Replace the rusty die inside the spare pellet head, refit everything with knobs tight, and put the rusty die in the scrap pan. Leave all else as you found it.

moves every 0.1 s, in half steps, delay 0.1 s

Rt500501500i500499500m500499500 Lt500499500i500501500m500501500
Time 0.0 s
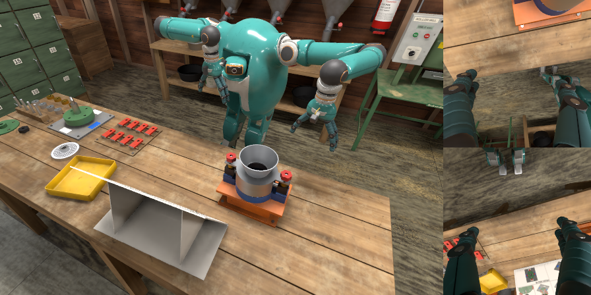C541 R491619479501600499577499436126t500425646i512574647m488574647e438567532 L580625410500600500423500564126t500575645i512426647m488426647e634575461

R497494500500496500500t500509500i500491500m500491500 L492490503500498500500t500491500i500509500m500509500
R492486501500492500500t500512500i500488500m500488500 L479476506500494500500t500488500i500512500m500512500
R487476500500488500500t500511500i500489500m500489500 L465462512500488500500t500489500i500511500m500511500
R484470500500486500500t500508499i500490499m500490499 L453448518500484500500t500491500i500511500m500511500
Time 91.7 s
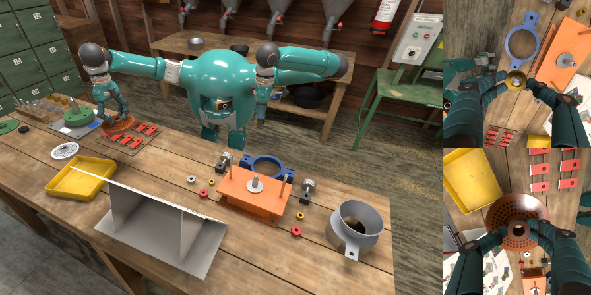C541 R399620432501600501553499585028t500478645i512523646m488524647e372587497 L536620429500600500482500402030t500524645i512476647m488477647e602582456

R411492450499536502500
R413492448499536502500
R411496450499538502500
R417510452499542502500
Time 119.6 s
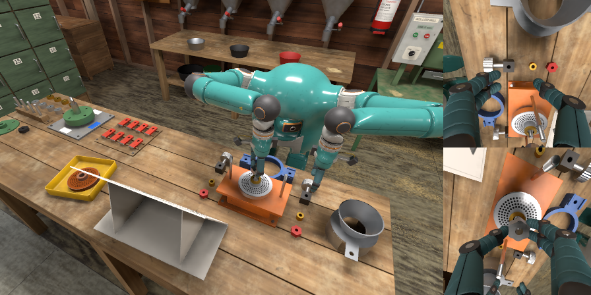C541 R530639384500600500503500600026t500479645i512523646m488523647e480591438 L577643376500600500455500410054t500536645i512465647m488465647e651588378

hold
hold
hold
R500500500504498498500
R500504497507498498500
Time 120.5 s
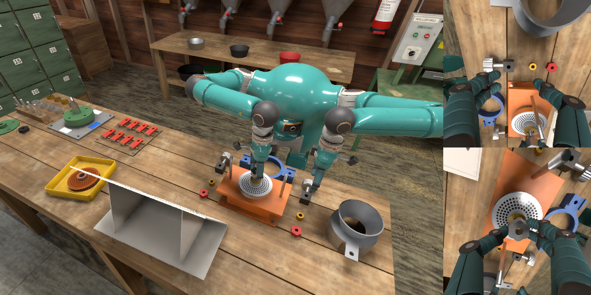C541 R530642384500600504502496600026t500479645i512523646m488523647e480592437 L577643376500600500455500410054t500536645i512465647m488465647e651588378

R498512499
R499514502500506500500
R499508502500534500500
R499502502500564500500
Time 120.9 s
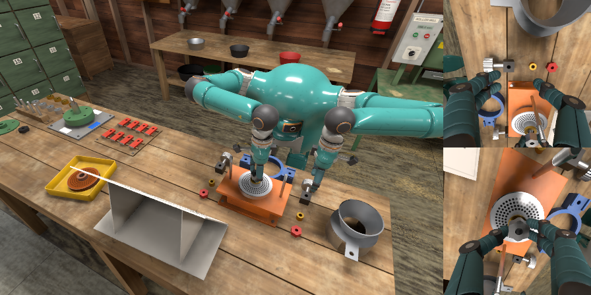C541 R530645384500600503504497600026t500479645i512523646m488522646e480594437 L577643376500600500456500410054t500536645i512465647m488465647e651588378

R499502502500578500500e493492508
R499502502500580500500
R500502503500578500500e494486510
R499502504500580500500
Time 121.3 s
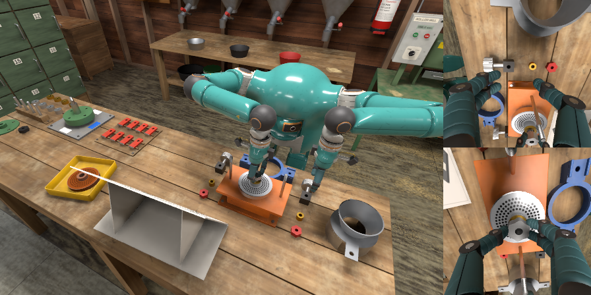C541 R530645384503600503555496584026t500479645i512523646m488522646e479592438 L577643376500600500456500410054t500536645i512465647m488465647e651587378

R500502503500580500500
R500502503500574500500
R500500503500546500500e500486506
R502500501500516500500
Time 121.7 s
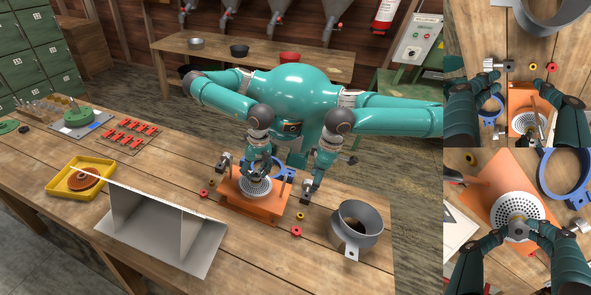C541 R529645385504600500592496539026t500479645i512523646m488522646e478590440 L577643376500600500455500410054t500536645i512465647m488465647e651587378

hold
R502502501500500500500
hold
Rt500521492i500482494m500481493
Rt500507498i500494499m500493499
R502500501t500499500i500501500m500501500
R502500501500500500500t500498500i500502500m500502500
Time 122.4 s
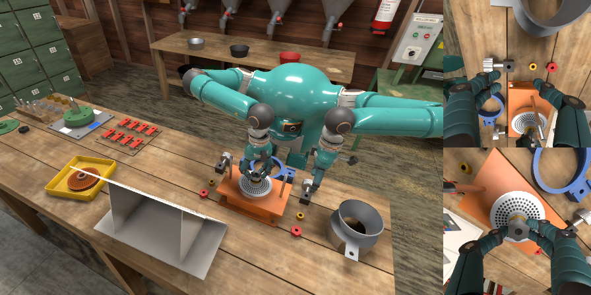C541 R530645385504600500595496532029t500477645i512523647m488523647e478589440 L577643376500600500456500410054t500536645i512465647m488465647e651588378

Rt500498500i500503500m500504500
R504498501500486500500t500497500i500504500m500504500
R510494504500470500500t500487500i500512500m500512500
R513496509499452502500t500476499i500519500m500519500
R512500513499436504500t500466497i500525500m500525500
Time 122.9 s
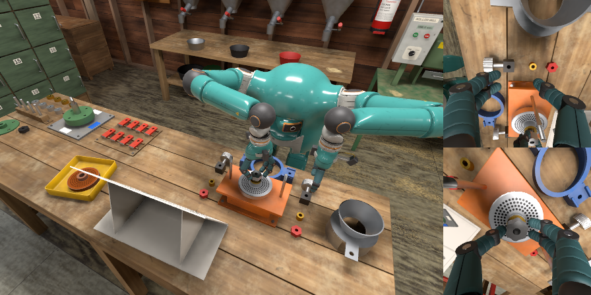C541 R530645385504600501592496539036t500473646i512527647m488527647e478589440 L577643376500600500456500410054t500536645i512465647m488465647e651588378

R510500516499430504500t500474499i500524500m500524500e501502498
R507500519499432502500t500487500e496502502
R504500520499446502500e492506503
R504502520500464500500e493500505
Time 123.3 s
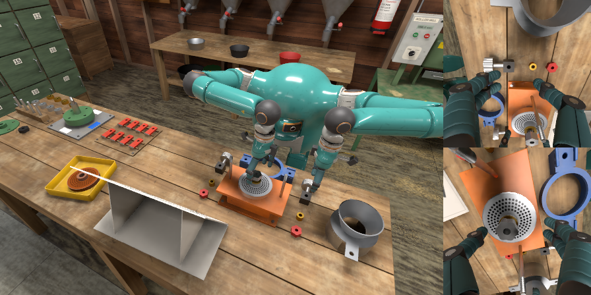C541 R533644389501600500559500581098t500440645i512555647m488555647e478590440 L577643376500600500455500410054t500536645i512465647m488465647e651588378

R507502522500482500500e493500505
R507498525e493494508
R498500530e487496512
R490500536t500504501
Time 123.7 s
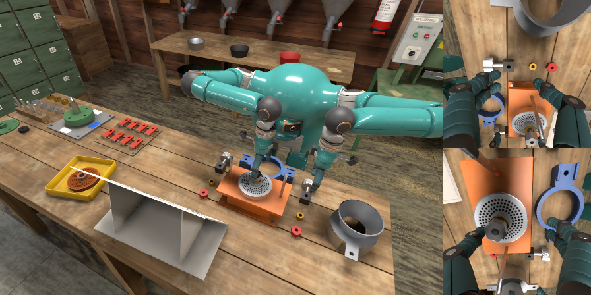C541 R534644393500600499544500590103t500437645i512558647m488558647e477590441 L577643376500600500456500410054t500536645i512465647m488465647e651588378

R489500538t500509502
R497500534t500512503
R509500529t500514503
R519500521t500513502
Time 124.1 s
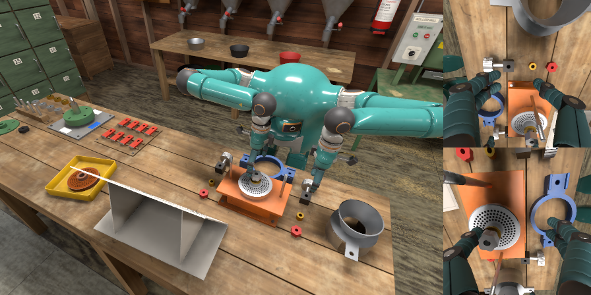C541 R531645400500600499545501589106t500434644i512558647m488558647e472590445 L577643376500600500455500410054t500536645i512465647m488465647e651588378

R528500511t500512502
R534500500t500507501
R535500488t500502500
R532502478t500498500
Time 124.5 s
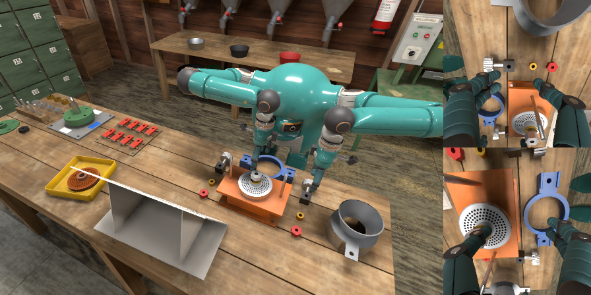C541 R536644403500600500545501589092t500449647i512558647m488558647e474589444 L577643376500600500455500410054t500536645i512465647m488465647e651588378

R526502473t500495499
R516502469t500491499
R505502470t500489499e519498487
R495502472500500500500t500487499
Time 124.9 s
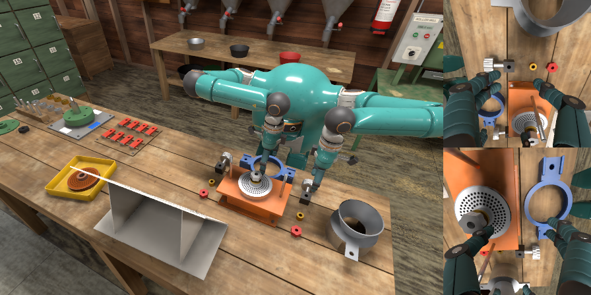C541 R541645399500600500544500590089t500452647i512558647m488558647e479590439 L577643376500600500456500410054t500536645i512465647m488465647e651588378

R481502479t500486498
R472502486t500486498
R464502495t500488497
R457500507t500491498
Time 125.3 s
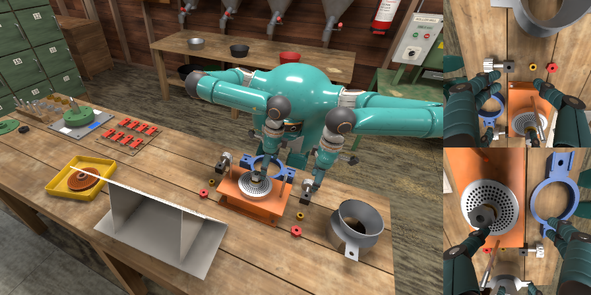C541 R541645394501600500542500591099t500442646i512558647m488558647e480590439 L578643376500600500456500410054t500536645i512465647m488465647e651588378

R462498520t500499499
R474498527t500505501
R485500529t500508502
R495500530t500511503
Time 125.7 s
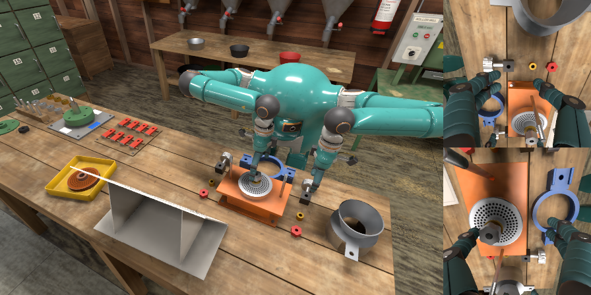C541 R534645396500600500543500590112t500429642i512558647m488558647e474590443 L577643376500600500455500410054t500536645i512465647m488465647e651588378

R506500526t500514503
R516500522t500515503e502488504
R526500512t500516503e512488495
R536500502t500514502
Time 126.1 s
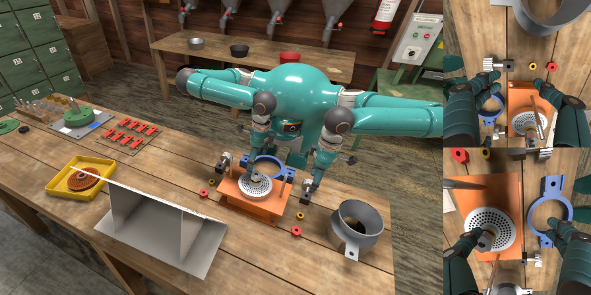C541 R532645402500600500545500589108t500433644i512558647m488558647e472589445 L577643376500600500455500410054t500536645i512465647m488465647e651588378

R540500487
R535502478
R525502474t500496500
R516502469t500493500
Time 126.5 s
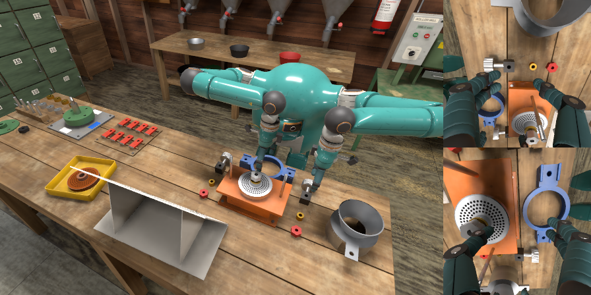C541 R539645402500600500545500589089t500452646i512558647m488558647e477588442 L577643376500600500456500410054t500536645i512465647m488465647e651588378

R506502468t500490500
R495502472t500488499
R483502480t500487499
R472502486t500486498
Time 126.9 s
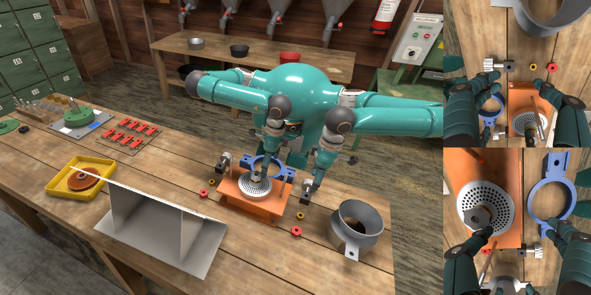C541 R542645396500600500543500590091t500450647i512558647m488558647e480590438 L577643376500600500456500410054t500536645i512465647m488465647e651588378

R464502495t500487498
R456502505t500488498
R468500509t500496499
Rt500503500
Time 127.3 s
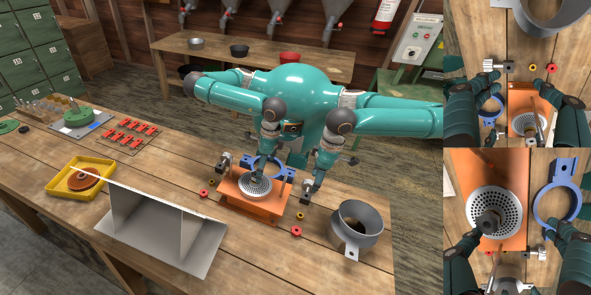C541 R538645394500600500542500591107t500434644i512558647m488558647e477591440 L578643376500600500456500410054t500536645i512465647m488465647e651588378

Rt500507501
Rt500509502
R499500504t500511502
R491500513t500513502
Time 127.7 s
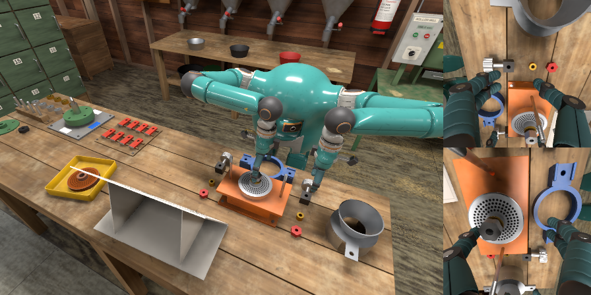C541 R535645395500600500544500590110t500431643i512558647m488558647e476591441 L577643376500600500455500410054t500536645i512465647m488465647e651587378

R485500524t500514503
R485500529t500517503e480492520
R494500532t500518503
R506500529t500519503
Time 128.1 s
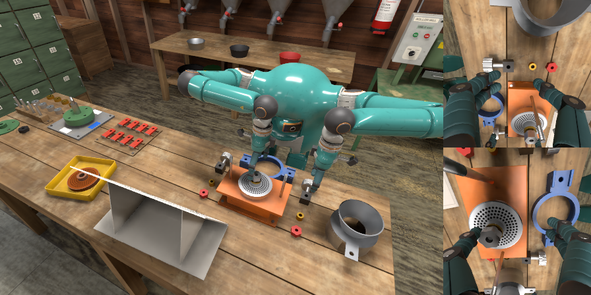C541 R532646398500600500544500590108t500432644i512558647m488558647e473590444 L577643376500600500455500410054t500536645i512465647m488465647e651587378

R517500523t500516502
R524500512
R526500504t500502500
R527500497t500494500
